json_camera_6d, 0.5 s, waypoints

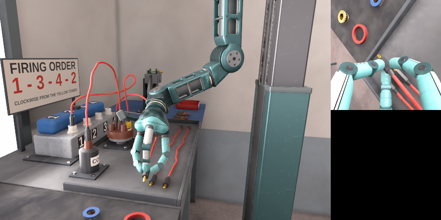R -47 147 594, -11 92 -38, 7 39 92, 12, tips 0 -11 150, 13 8 151, -14 8 152. Base. Camera 1130, 2 -98 -22
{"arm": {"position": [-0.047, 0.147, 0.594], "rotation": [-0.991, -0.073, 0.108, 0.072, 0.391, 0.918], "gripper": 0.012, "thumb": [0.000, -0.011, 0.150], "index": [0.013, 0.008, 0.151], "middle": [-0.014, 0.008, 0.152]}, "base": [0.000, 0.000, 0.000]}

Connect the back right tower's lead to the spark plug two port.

{"arm": {"position": [-0.045, 0.124, 0.642], "rotation": [-0.950, -0.270, -0.157, -0.230, 0.261, 0.938], "gripper": 0.000, "thumb": [0.000, -0.008, 0.148], "index": [0.003, 0.002, 0.146], "middle": [-0.002, 0.002, 0.146]}, "base": [0.000, 0.000, 0.000]}
